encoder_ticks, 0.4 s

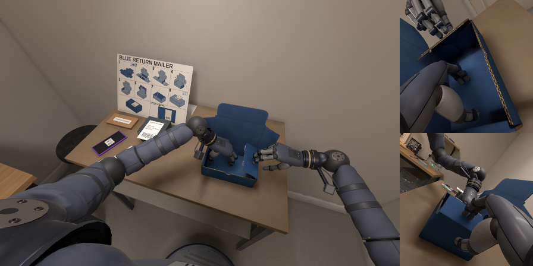R joints 27 33 -29 83 114 -74 -81, 487 -106 82, -2 62 -79, -2 79 62, 46, tips 15 16 124, 24 77 125, 6 77 125, -10 40 66, -21 39 59. L joints 37 26 -48 93 65 -69 -37, 493 41 17, 1 0 -100, -19 98 -1, 58, tips 16 -9 124, 24 -82 125, 7 -82 125, -10 -41 64, -22 -39 58. Torso joints 725. Base. Head 17 49. Camera 120 23 614, 63 20 -75, 30 -96 0
2355,2429,1718,2992,3346,1210,1127,46,15,16,124,24,77,125,6,77,125,-10,40,66,-21,39,59,2464,2341,1499,3108,2784,1262,1631,58,16,-9,124,24,-82,125,7,-82,125,-10,-41,64,-22,-39,58,725,0,0,2048,2244,2603

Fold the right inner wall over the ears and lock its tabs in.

2405,2424,1643,3043,3222,1256,1240,47,15,16,124,24,77,125,6,78,125,-10,40,65,-21,40,59,2453,2340,1494,3086,2783,1276,1612,55,16,-12,124,24,-82,126,7,-82,125,-10,-41,64,-21,-39,58,724,0,0,2048,2244,2603
